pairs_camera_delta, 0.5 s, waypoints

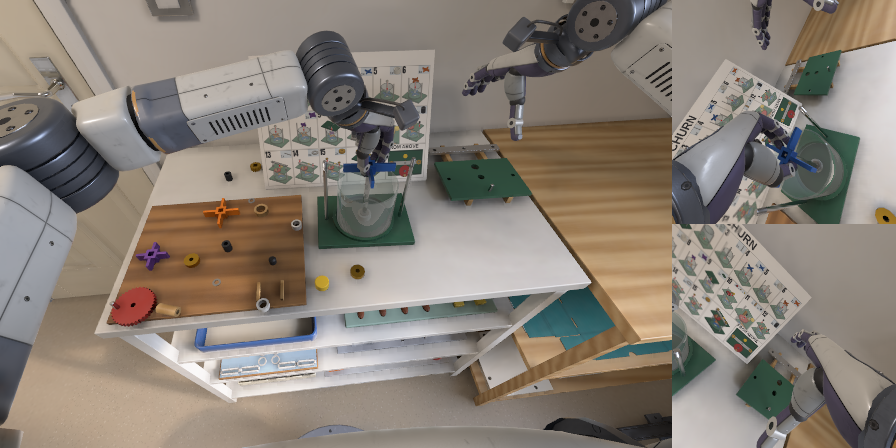R 286 -203 556, 0 64 77, -23 -75 62, 96, tips 15 -33 110, 21 126 111, 4 126 112, -12 126 109, -30 122 88. L 66 -113 557, 0 64 77, -60 61 -51, 26, tips 16 -27 124, 23 -67 126, 6 -68 125, -10 -41 64, -21 -39 58. Base. Head -6 51. Camera 533, 0 -64 -77

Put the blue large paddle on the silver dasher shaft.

R: position x=+0 y=+0 z=+0 rotation rx=+0.0 ry=-0.1 rz=+0.0 index index_x=+0 index_y=+0 index_z=+0 middle middle_x=+0 middle_y=+1 middle_z=-1 ring ring_x=+0 ring_y=+0 ring_z=+0 little little_x=+0 little_y=+0 little_z=+0 | L: position x=-2 y=+46 z=+59 rotation rx=+0.1 ry=+0.0 rz=+0.0 grip=-15 thumb thumb_x=+1 thumb_y=-9 thumb_z=-2 index index_x=+0 index_y=+4 index_z=-1 middle middle_x=+0 middle_y=+4 middle_z=-2 ring ring_x=+0 ring_y=+0 ring_z=-6 little little_x=+0 little_y=-1 little_z=-4
